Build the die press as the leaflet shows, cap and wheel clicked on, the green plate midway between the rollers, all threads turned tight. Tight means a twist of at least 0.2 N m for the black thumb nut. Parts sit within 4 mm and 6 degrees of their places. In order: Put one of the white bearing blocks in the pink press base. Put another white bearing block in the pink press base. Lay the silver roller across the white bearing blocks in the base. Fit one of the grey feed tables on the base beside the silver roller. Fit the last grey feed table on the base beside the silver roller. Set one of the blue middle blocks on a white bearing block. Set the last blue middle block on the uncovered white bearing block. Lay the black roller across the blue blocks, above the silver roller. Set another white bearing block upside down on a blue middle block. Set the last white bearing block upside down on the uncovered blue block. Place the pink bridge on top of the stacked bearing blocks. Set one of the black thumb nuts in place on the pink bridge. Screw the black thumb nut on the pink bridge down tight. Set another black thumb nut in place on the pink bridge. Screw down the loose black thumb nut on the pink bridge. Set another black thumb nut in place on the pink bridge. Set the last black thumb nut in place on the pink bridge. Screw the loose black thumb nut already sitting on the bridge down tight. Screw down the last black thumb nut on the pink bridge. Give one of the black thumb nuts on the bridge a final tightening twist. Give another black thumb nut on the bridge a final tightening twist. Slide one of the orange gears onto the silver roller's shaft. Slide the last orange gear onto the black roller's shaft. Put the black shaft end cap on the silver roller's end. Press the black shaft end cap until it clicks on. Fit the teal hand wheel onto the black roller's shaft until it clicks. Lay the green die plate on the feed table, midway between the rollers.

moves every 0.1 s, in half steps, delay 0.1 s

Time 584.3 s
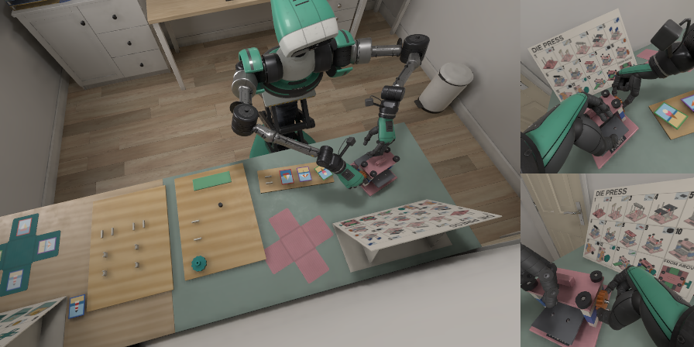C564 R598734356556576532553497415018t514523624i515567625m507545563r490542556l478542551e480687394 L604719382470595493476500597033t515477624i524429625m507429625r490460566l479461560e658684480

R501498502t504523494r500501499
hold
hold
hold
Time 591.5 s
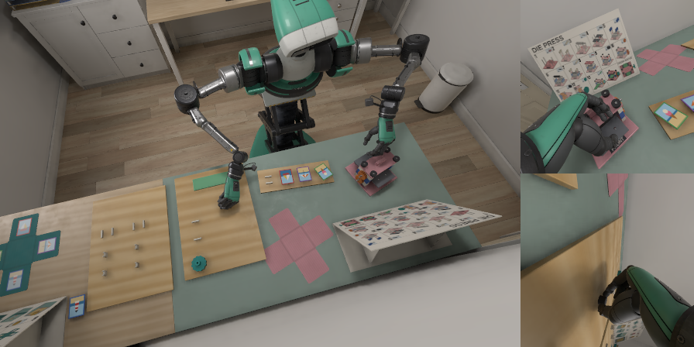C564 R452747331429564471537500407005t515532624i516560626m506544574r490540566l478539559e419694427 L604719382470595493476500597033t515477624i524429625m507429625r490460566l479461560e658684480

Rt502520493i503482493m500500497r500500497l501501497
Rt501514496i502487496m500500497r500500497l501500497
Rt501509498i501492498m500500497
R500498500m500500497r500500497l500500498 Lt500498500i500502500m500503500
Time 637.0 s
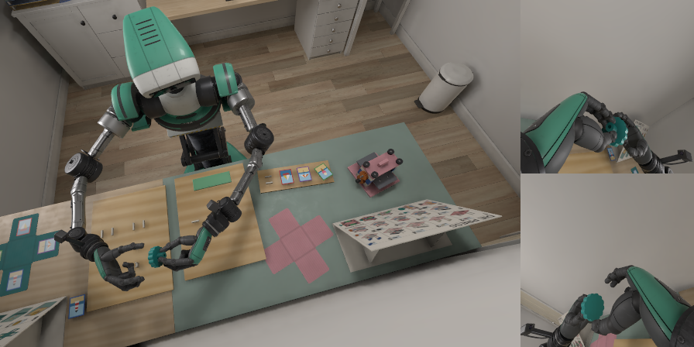C564 R409679266598497518517496402074t515502625i523591625m506591625r490540567l479539559e324706355 L429676270402504482482504598009t515470624i524445626m506447626r489457556l478458551e493703380

hold
hold
R501498502
hold
hold
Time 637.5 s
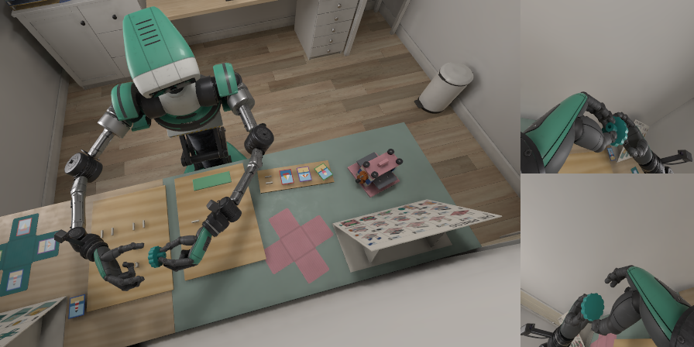C564 R410678266598497518517496402074t515502625i523591625m506591625r490540567l479539559e324706355 L429676270402504482482504598010t515470625i523445625m507446625r489457556l478458551e493703380

hold
R509498506506498505500
R523496511513498510500e504480495
R537494513516498515500e510472493
R544494515517496517500
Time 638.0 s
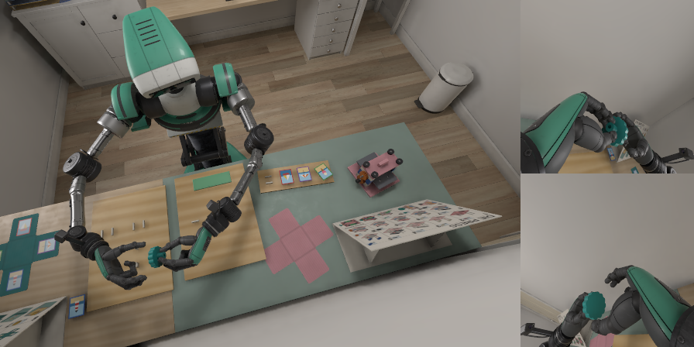C564 R412678267598500518518501402074t515502625i523591625m506591625r490540567l479539559e324704355 L429676270402504482482504598010t515470625i523445625m507446625r489457556l478458551e493703380

R534494512513498510500
R522500506506500505500t500502500i500497500m500497500
R512502503t500504500i500495500m500495500
Rt500504500i500495500
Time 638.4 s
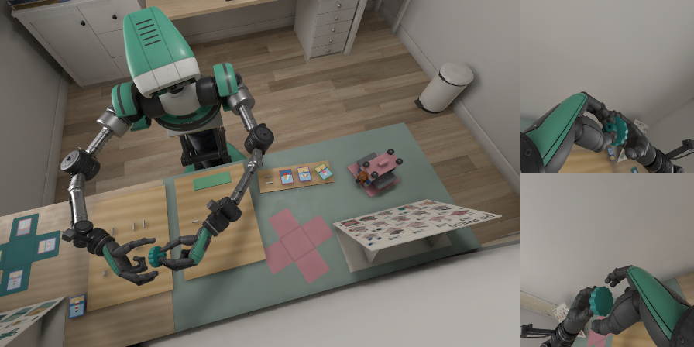C564 R419678269598506520519512403073t515503625i523591625m506591625r490540567l479539559e326699354 L429676270402504482482504598010t515470625i523445625m507446625r489457556l478458551e493703380

Rt500504500i500495500m500495500
Rt500504500i500495500m500495500
Rt500504500i500495500m500495500
R500498500t500504500i500495500m500495500
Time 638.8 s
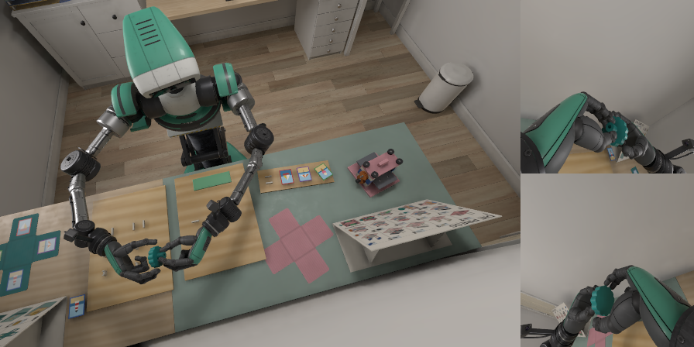C564 R420678269598506520519512403062t515507625i523584625m506585625r490540567l479539559e327698353 L429676270402504482482504598010t515470625i523445625m507446625r489457556l478458551e493703380

Rt500504500i500495500m500495500
Rt500504500i500495500m500495500
Rt500504500i501500500m501500500
Ri500498500m500498500r500500499
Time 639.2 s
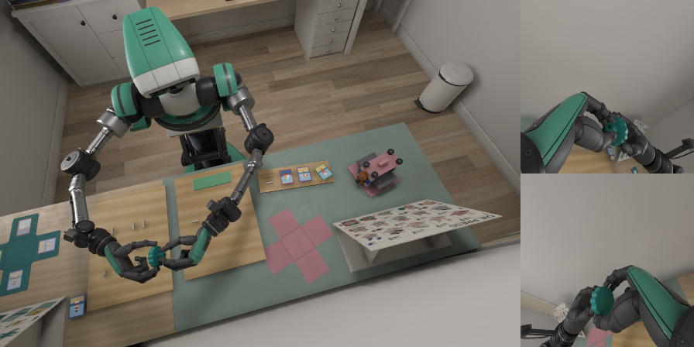C564 R420678269598506520519512403053t515511625i523579625m506580625r490540567l479539559e327698353 L429676270402504482482504598010t515470625i523445625m507446625r489457556l478458551e493703380

Rt501514498i500493499m500493498r500500497l500500498
Rt502523496i499488498m500487497
Rt502525495i499486498m500486496r500500497l501500497 Lt500489497i499506498m499505497
Rt501526495i498485498m500485496r500500497 Lt500496499i500502499m500502499
Rr500500497l501501497 Lt500501500i500499500m500499500
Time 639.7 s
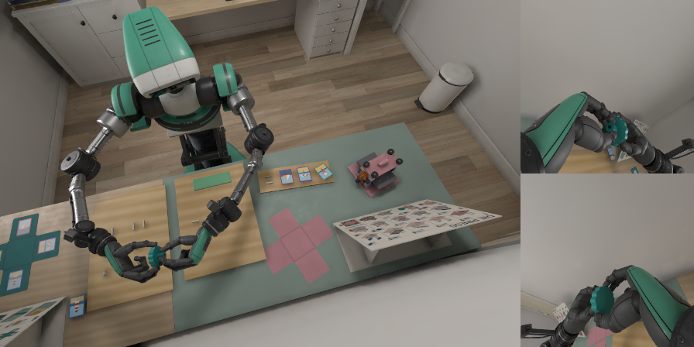C564 R420678269598506520519512403050t516514624i524579625m506579625r490540564l479539557e327698353 L429676270402504482482504598010t515470625i523445625m507446625r489457556l478458551e493703380

Rr500500497 Lt500501500i500498500
Rt502526495i499486498r500500497l500500498 Lt500501500i500498500m500498500
Rl500500498 Lt500502500i500497500m500497500
Rr500501497l500500498 Lt500505500i500493500m500492500r500501501l500501501
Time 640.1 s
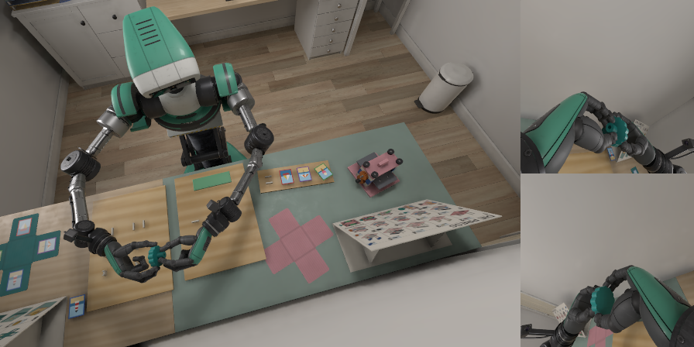C564 R420678269598506520519512403049t515514624i524578625m506578625r490540560l479540554e327698353 L429676270402504482482504598014t515473625i524443625m507445625r489457556l478458551e493703380

Lt500509499i500488500m500487500r500501502l500500503
Lt500505500i500490500r500502506l500501504
Rt503527495r500501499l500501499 Lt500501500r500501504l501503504
Lt500496500r500501507l501502505
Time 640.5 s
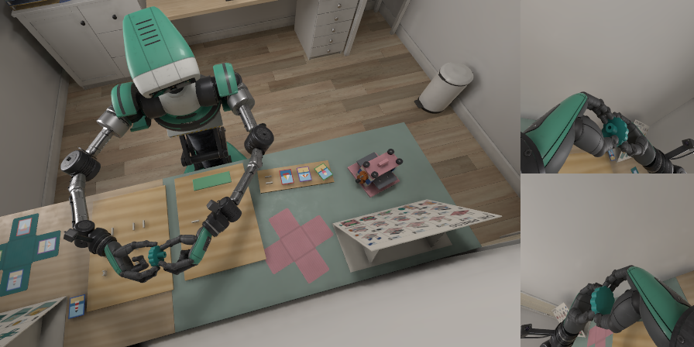C564 R420678269598506520519512403049t515514624i524578625m506578625r490541558l479540552e327698353 L429676270402504482482504598032t515480624i524433625m507433625r490458558l478459554e493703380

hold
Rm499486497r499501499l500501499 Lr500501504
Lr500500502l501500502
hold
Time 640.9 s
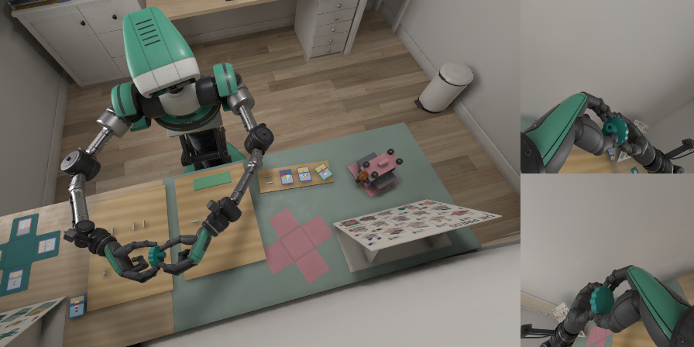C564 R420678269598506520519512403049t515513624i524578625m506578625r490542557l478541551e327698353 L429676270402504482482504598030t515476624i524431625m507431625r490460565l478461558e493703380

L501500502
R496498501 L508500501
R490498500 L518500504t500497500i500503500m499503500
R474500499 L535502514500500497500t500495500i500505500m499505500
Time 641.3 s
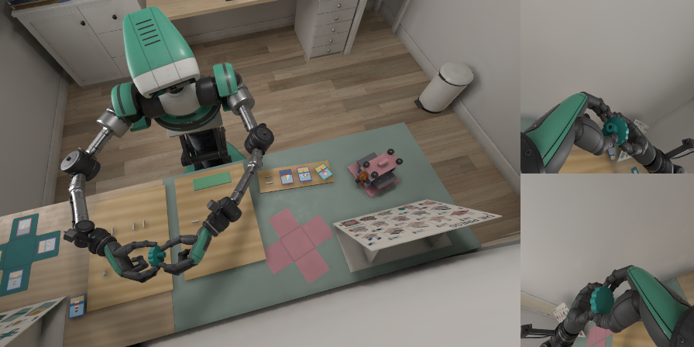C564 R419678269598506520519512403049t516513624i524578625m506578625r490542556l478542551e327698353 L429676270402504482482504598030t515476624i524431625m507431625r490459566l479461560e493703381

R459504498498498501500 L551506525501498494500m500505500
R440510502497496502500 L556514546506494488500t500496500i500505500m500505500
R424516509495494504500 L554524567509492481500t500496500i500505500m500505500
R413524520495490504500 L549532583510490473500t500496500i500505500m500505500e598464579
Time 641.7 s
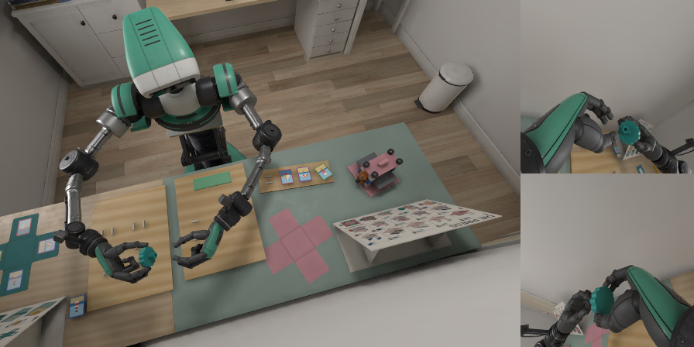C564 R411679269597507521520511403049t516513624i524578625m506578625r490542556l478542551e323700355 L439679276403509480480503598020t515471624i524436625m506436625r490459566l479461560e503703386

R406530525494488505500e456512528 L543540592510490470500t500496500i500505500m500505500e590452588
R405532526493488508500 L541542596512490469500t500496500i500505500m500505500e575456588
R403532524493488508500 L540542597513488468500t500496500i500505500m500505500e561462589
R406536525495488506500 L541546596515488469500t500496500i500505500m500505500
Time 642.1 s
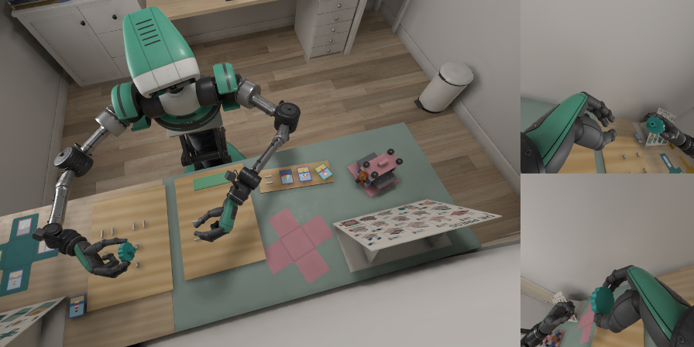C564 R391685274595512528527508404049t516513624i524578625m506578625r490542556l478542551e313703361 L449688294408530473472500596009t515466624i524442626m506443626r490459566l479461560e523695404

R405530526492486506500 L540542595515488469500t500496500i500506500m500505500
R403534524492486506500 L540546595513488468500t500496500m500504500
R405532523492488506500 L539542593513490468500t500496500
R406534525495488506500 L538542589515490469500t500495500
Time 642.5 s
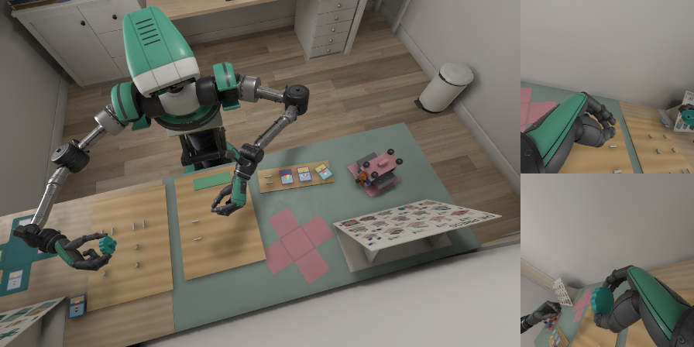C564 R370693279592518536535504407049t516513624i524578625m506578625r490542556l478542551e307705366 L458699315421552468462498592000t515462624i524448626m506448626r490459566l479461560e532691422

R406532525495488506500 L535540584513490470500t500497499i499502499m500502499
R411532524492488506500 L526530565509492478500t501491497i499505498m500505497r500500498l500500498
R418528521494488505500 L518520541506496485500r500500497l501500497
R439522515496490505500 L509510518504498492500t500497499i500502499m500502499
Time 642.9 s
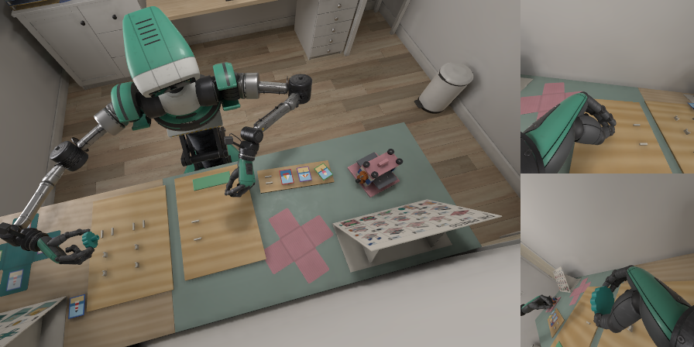C564 R350701285588524542543501410049t516513624i524578625m506578625r490542556l478542551e305705368 L466708332435569467454499589000t515459624i524450625m506450625r490459566l479461559e536692437

R462514509498494504500 L502502506502500496500t500497499r500500497l501500497
R484506505 Lr500500497
Ll500499498
Lr500499498
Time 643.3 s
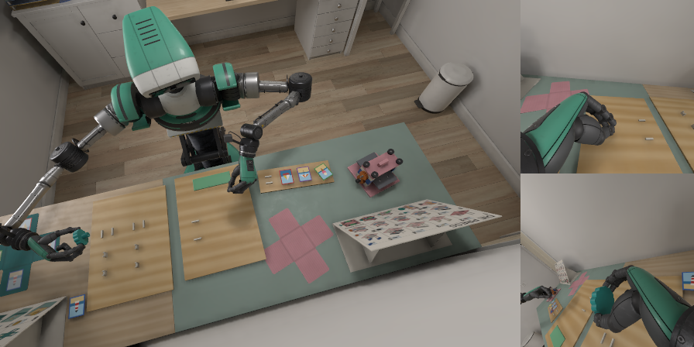C564 R340704287585527545547500412049t516513624i524578625m506578625r490542556l478542551e306705367 L467709334438572468453499588000t515459624i524450625m507450625r490460562l479461556e536692438

R500500500 Lr500499499
hold
hold
L500500500
hold
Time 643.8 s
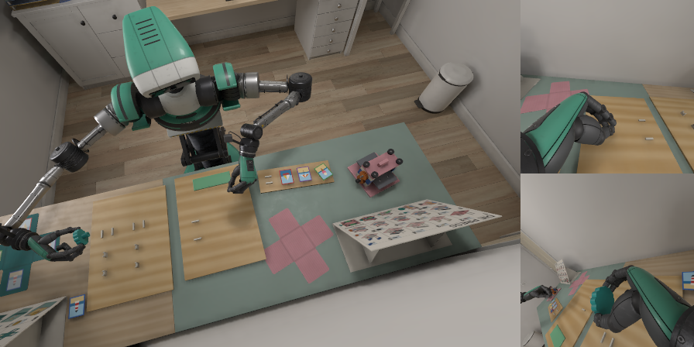C564 R340704287585527545547500412049t516513624i524578625m506578625r490542556l478542551e306705367 L467709334438572468453499588000t515459624i524450625m507450625r490459560l479460555e536692438

hold
B500502500
B500506500
B500511500
B500515500
B500520500
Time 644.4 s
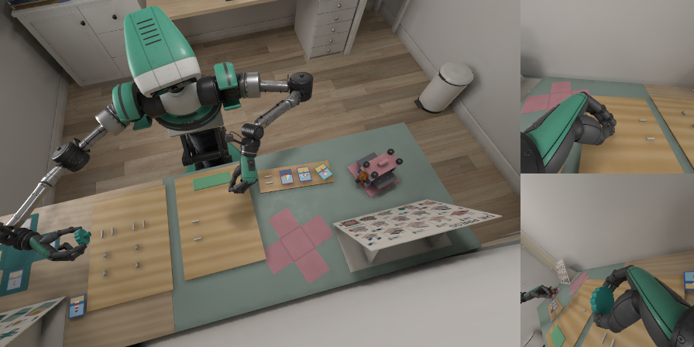C564 R342704288585527545547500412049t516513624i524578625m506578625r490542556l478542551e309705368 L469709335438572468453499588000t515459624i524450625m507450625r490459560l479460555e538692439

B500524500
B500528500
B500531500
Rt501527495r500501499 B500535500
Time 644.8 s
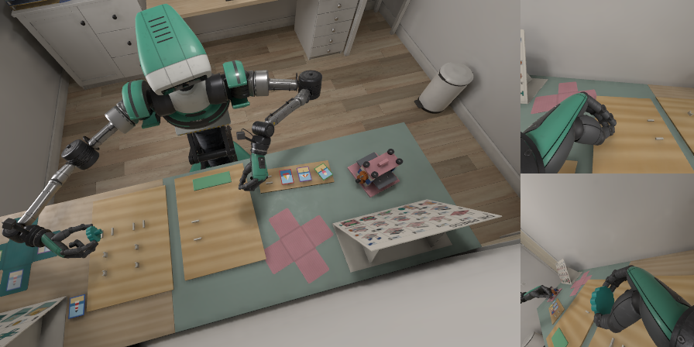C564 R351704290585527545547500412049t516513624i524578625m506578625r490542556l478542551e318705370 L477709337438572468453499588000t515459624i524450625m507450625r490459560l479460555e548692441

B500539500
B500543500
B500547500
B500550500
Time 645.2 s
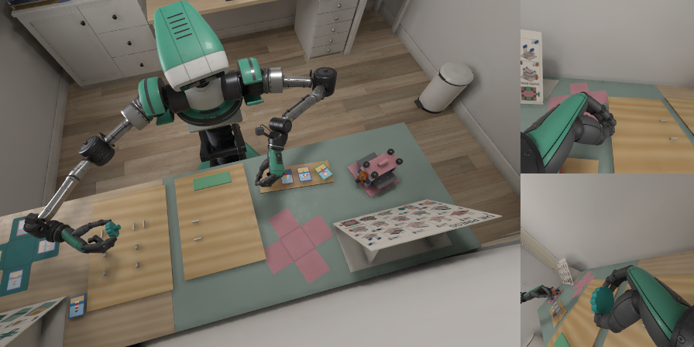C564 R368704294585527545547500412049t515513624i524578625m506578625r490543556l478542551e335705374 L495709341438572468453499588000t515459624i524450625m507450625r490459560l479460555e564692445

B499553499
B499556499
B500559500
B500561500
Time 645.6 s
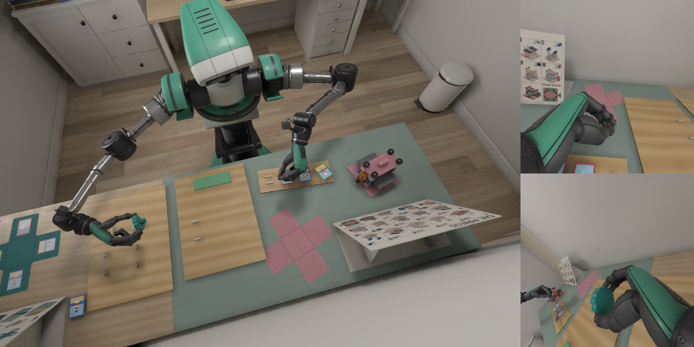C564 R390704300585527545547500412049t515513624i524578625m506578625r490543556l478542551e356705380 L517709347438572468454499589000t515459624i524450625m507450625r490459560l479460555e586692451

B500563500
B500565500
B500567500
B500569500
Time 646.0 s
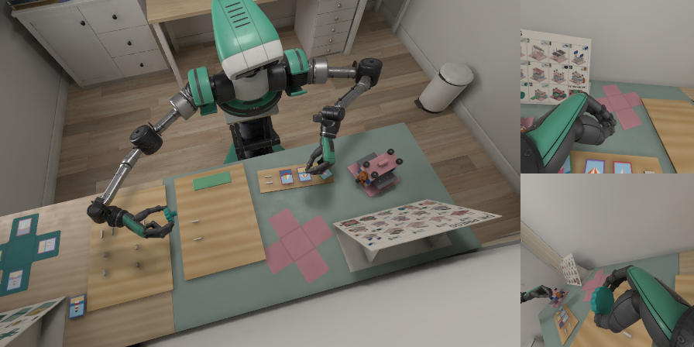C564 R417704307585527545547500412049t515513624i524578625m506578625r490543556l478542551e383705386 L544709353438572468453499588000t515459624i524450625m507450625r490459560l479460555e612692457

B500570500
B499571500
B499571500
B500572499
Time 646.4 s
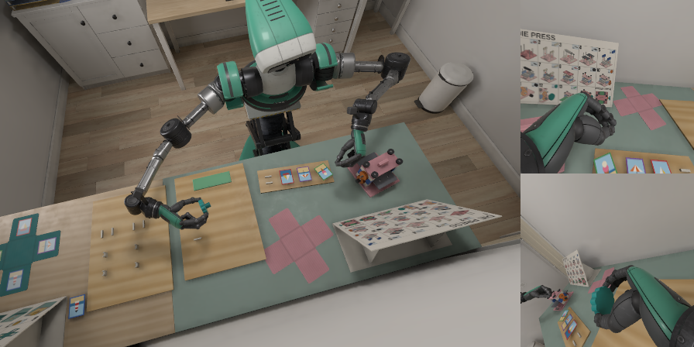C564 R446704314585527545547500412049t515513624i524578625m506578625r490543556l478542551e412705394 L573709361438572468453499589000t515459624i524450625m507450625r490459560l479460555e642692465

B500572499
B500572500
B500571500
B500571500
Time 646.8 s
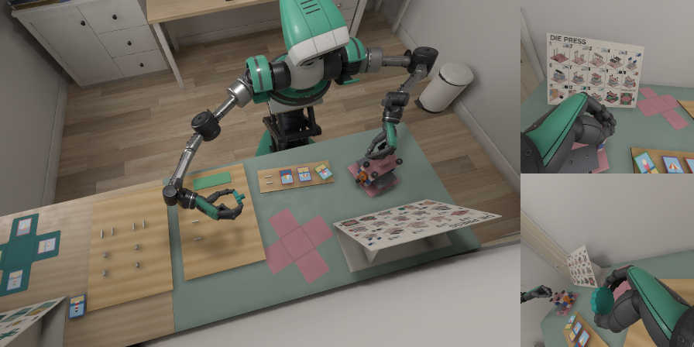C564 R476704322585527545547500412049t515513624i524578625m506578625r490543556l478542551e442705401 L603709368438572468454499589000t515459624i524450625m507450625r490459560l479460555e672692472

B500570500
B500569500
B500567500
B499566500
